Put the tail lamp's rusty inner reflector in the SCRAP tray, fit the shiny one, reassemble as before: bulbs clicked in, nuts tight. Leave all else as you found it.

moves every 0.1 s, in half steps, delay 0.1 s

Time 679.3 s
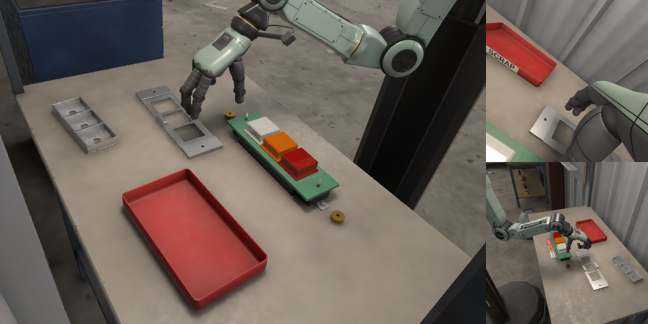C540 R499625443499600500418500443107t519493649i531619650m509620650r487548580e600595472

R591502450
R591502450
R591502452
R584502456
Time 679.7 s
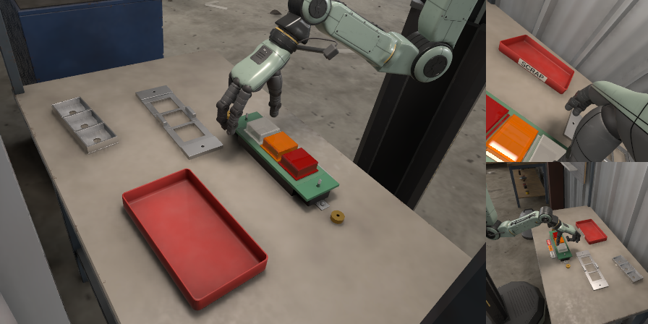C540 R519625432499600500418500443107t519493649i531619650m509620650r487548580e618597473

R574504461
R551508473
R526512484
R509510495
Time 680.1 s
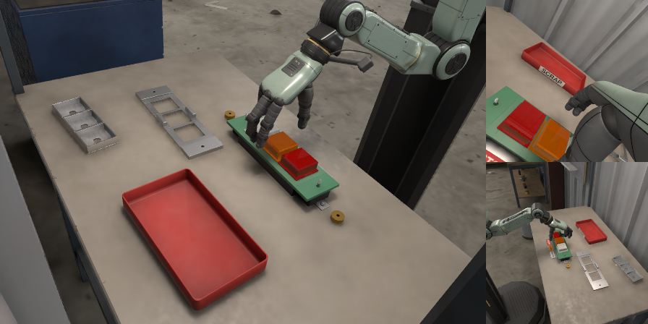C540 R533626425499600500418500443107t519493649i531619650m509620650r487548580e630596477

R502504498
hold
hold
R498512500500502500500
R498526500
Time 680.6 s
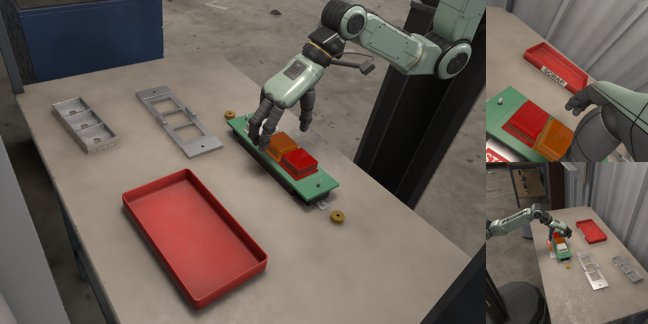C540 R534627424500600500418500443107t519493649i531619650m509620650r487548580e631596478

R500536500
R500540500
R500536500
R502528500
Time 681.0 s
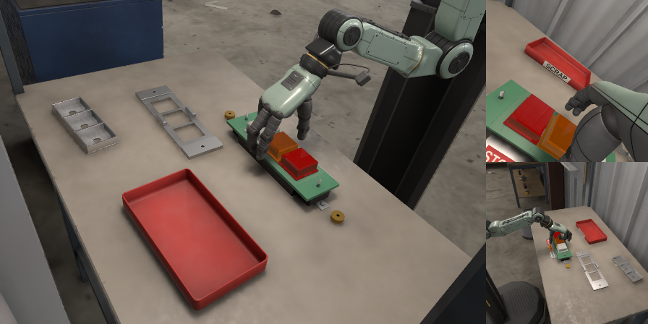C540 R533635424500600500418500443107t519493649i531619650m509620650r487548580e633596478

R502516500
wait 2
Rt500502500i500498500m500498500
Rt500505500i500494500m500495500
Rt500508500i500491500m500492500
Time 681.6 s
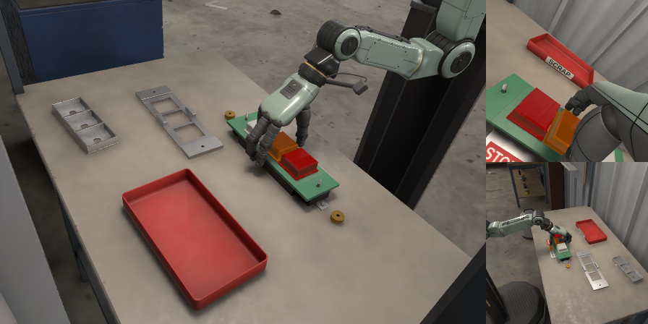C540 R534638424500600500418500443105t519494649i531618650m509618650r487548580e634596479

Rt500510500i500490500m500490500
Rt500510500i500490500m500489500
Rt500499500i500499500m500489500
Rt500507501i500497501m500499500r500500499
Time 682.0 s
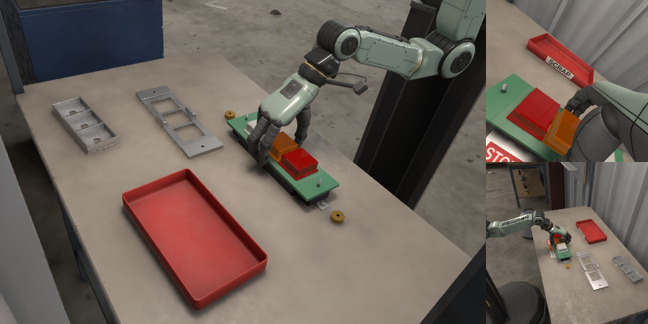C540 R534638424500600500418500443088t519501649i531608650m509609650r487548580e634596479

R500500500t500516501i499494501m500497500r500500496
R500498500t501523500i499491500m499494499
R500492500t501521500r500500496
R498482500i499490500m500491499r500500497
